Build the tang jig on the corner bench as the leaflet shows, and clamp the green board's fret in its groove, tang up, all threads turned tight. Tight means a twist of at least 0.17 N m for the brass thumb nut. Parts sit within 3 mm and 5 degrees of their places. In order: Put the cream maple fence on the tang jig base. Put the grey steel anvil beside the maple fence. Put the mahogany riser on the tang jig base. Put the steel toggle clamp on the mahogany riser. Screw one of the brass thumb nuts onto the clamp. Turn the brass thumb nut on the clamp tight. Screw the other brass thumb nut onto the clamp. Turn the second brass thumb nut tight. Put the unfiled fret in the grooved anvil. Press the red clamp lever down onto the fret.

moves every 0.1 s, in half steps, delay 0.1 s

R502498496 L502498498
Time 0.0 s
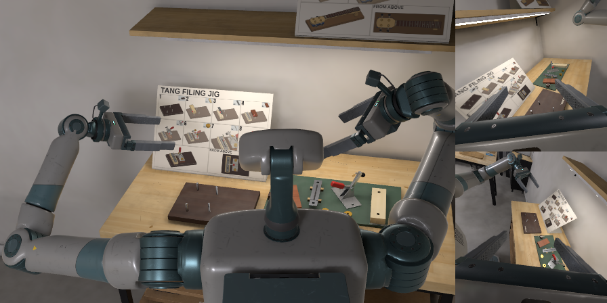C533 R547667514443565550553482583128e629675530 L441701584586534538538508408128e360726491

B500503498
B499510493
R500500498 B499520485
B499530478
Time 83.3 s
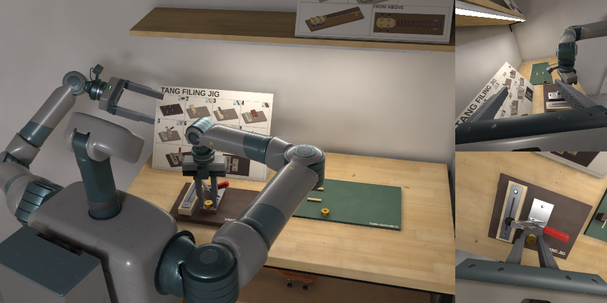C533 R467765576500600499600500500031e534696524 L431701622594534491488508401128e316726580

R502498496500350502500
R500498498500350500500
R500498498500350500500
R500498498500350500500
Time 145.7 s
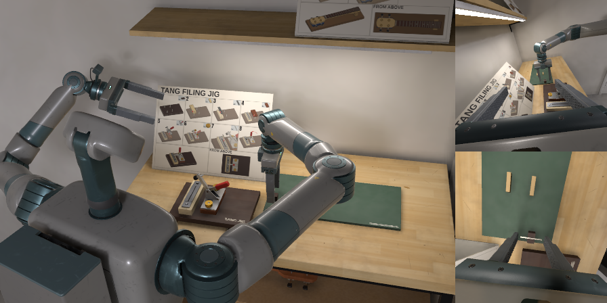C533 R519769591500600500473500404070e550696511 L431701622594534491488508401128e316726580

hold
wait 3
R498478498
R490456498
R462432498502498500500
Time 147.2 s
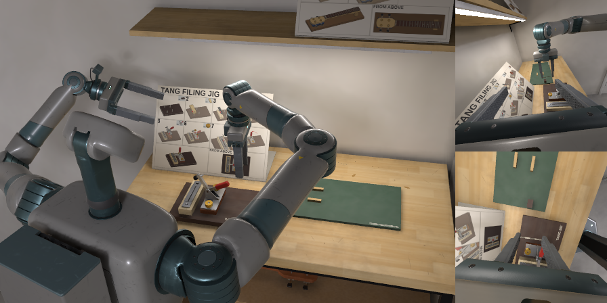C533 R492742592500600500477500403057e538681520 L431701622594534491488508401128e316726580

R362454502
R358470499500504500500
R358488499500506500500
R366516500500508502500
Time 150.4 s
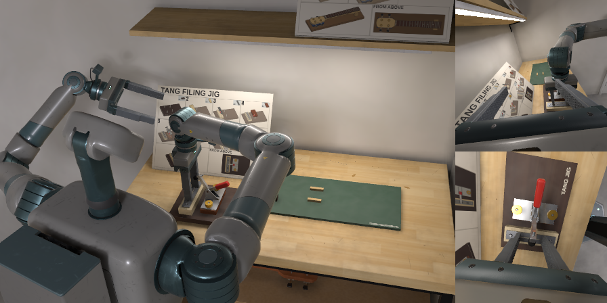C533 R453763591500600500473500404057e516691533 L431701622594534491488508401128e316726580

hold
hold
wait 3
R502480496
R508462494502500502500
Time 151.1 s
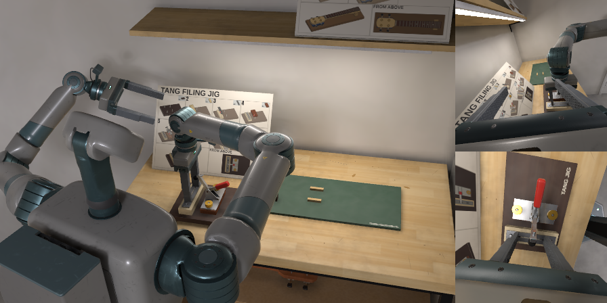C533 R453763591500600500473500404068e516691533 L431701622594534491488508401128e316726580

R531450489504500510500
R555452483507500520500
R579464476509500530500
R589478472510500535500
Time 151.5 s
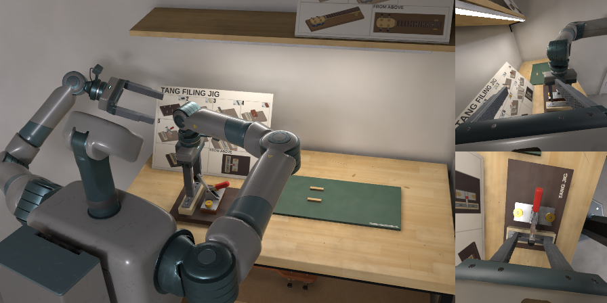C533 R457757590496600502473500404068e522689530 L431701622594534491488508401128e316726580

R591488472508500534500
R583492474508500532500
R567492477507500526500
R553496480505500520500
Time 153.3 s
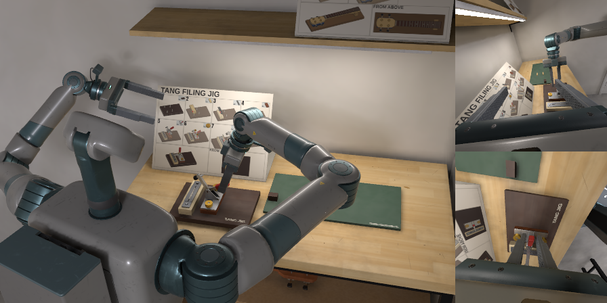C533 R479754584467594509473500404023e552699509 L431701622594534491488508401128e316726580

hold
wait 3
R498494496500500496500
R496488498498500490500
R488478499495500482500
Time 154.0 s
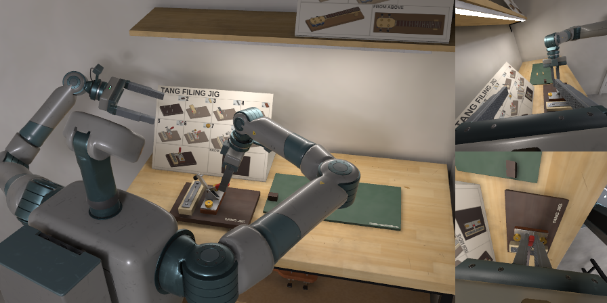C533 R479754584468594509473500404014e552699510 L431701622594534491488508401128e316726580

R482470501493500474500
R474464505491500470500
R468466506492500468500
R464470506492500466500
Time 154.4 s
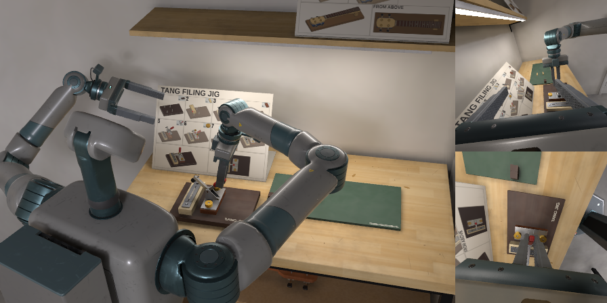C533 R476750585482598505473500404014e546691515 L431701622594534491488508401128e316726580

R462474508492500466500
R460480508492500468500
R460486508493500470500
R466490506493500474500
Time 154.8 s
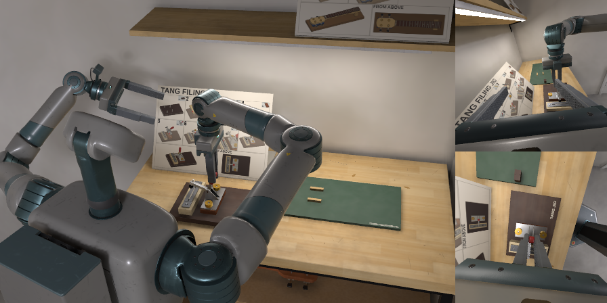C533 R471747586501600500473500404014e532682524 L431701622594534491488508401128e316726580

R472494505495500480500
R480496501497500486500
R486498501498500490500
hold
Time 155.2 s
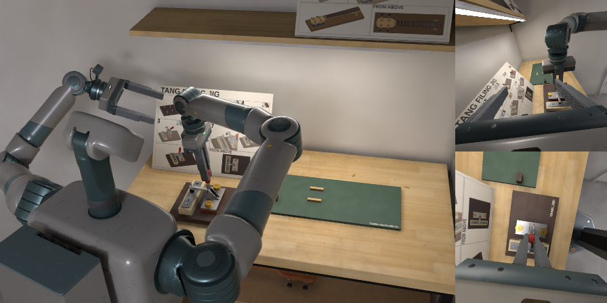C533 R467746587513599496473500404014e520678530 L431701622594534491488508401128e316726580

R494498498
hold
hold
R496498498500500500516
hold
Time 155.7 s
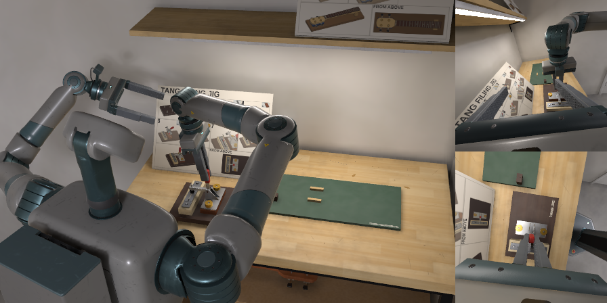C533 R466746587515599496473500404014e518678531 L432701622594534491488508401128e316726580

hold
hold
hold
hold
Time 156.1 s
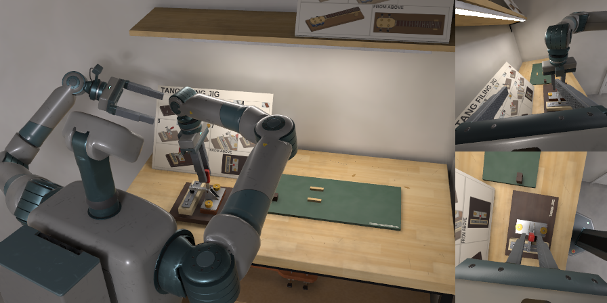C533 R466746587515599496473500404030e517678531 L431701622594534492488508401128e316726580

hold
hold
R496480498502500502540
R494462498502500502540
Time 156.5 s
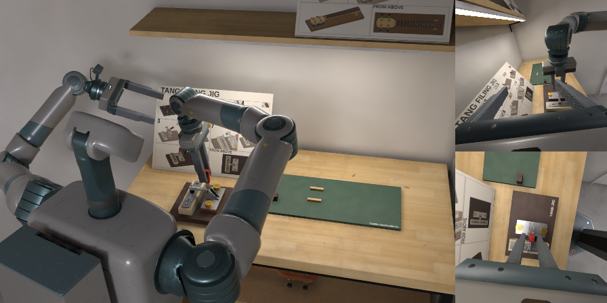C533 R466746587515599496473500404030e517678531 L431701622594534491488508401128e316726580

R492434500500500500540
R492418500500500500537e476446499
R488412499e470434497
R486418499e470434495
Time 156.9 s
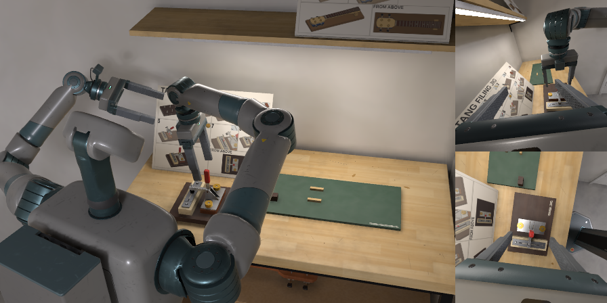C533 R465737588514599496473500404100e516673531 L431701622594534491488508401128e316726580

R488432499e472446495
R490446500e474454495
R494462500e478464495
R496474498e482472497
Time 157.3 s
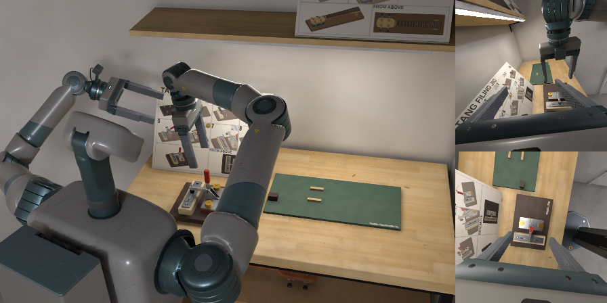C533 R462726588514599496473500404100e512663529 L431701622594534491488508401128e316726580

R498486498e486482499
hold
hold
hold
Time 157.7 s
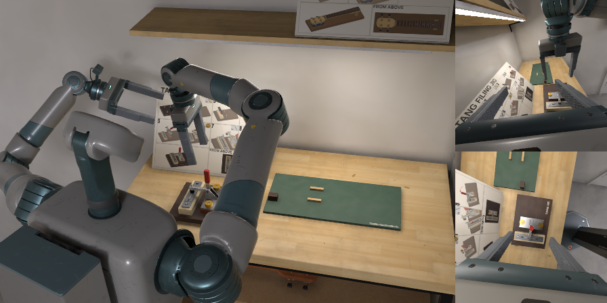C533 R462724589514599496473500404100e511659528 L431701622594534491488508401128e316726580

hold
hold
hold
hold
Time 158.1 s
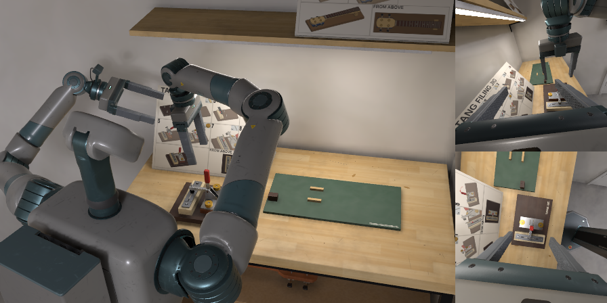C533 R462724589514599496473500404100e511659528 L431701622594534491488508401128e316726580

hold
hold
hold
hold
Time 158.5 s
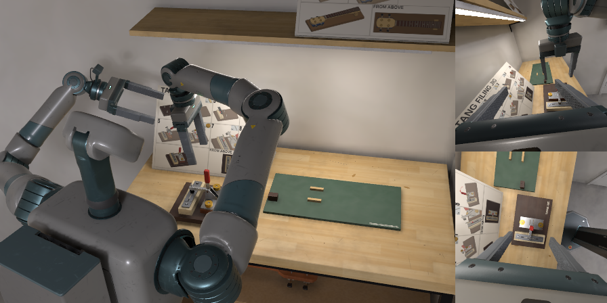C533 R462724589514599496473500404100e511658528 L431701622594534491488508401128e316726580

done
